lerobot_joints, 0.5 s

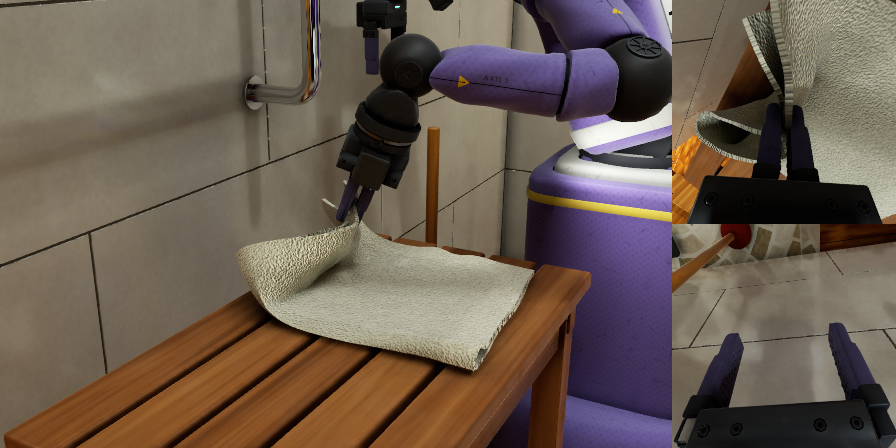R joints 109 3 -80 96 -92 101 -87, 370 72 644, 0 0 -100, 0 100 0, 68. L joints -35 33 64 120 70 -76 92, 224 426 532, 39 3 -92, -83 -43 -36, 5. Torso joints 17. Camera -207 1156 808, 50 -80 -32, -85 -52 -2
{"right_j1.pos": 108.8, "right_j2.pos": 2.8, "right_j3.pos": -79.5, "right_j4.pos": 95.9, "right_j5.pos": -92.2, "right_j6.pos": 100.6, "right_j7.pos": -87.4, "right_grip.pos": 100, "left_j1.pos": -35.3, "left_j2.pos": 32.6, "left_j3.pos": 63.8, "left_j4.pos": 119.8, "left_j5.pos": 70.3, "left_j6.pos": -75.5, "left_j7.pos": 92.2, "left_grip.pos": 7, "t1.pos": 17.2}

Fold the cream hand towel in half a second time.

{"right_j1.pos": 108.8, "right_j2.pos": 2.7, "right_j3.pos": -79.6, "right_j4.pos": 95.8, "right_j5.pos": -92.3, "right_j6.pos": 100.5, "right_j7.pos": -87.5, "right_grip.pos": 100, "left_j1.pos": -38.4, "left_j2.pos": 9.1, "left_j3.pos": 74.6, "left_j4.pos": 116.1, "left_j5.pos": 87.1, "left_j6.pos": -69.4, "left_j7.pos": 67.8, "left_grip.pos": 0, "t1.pos": 17.2}
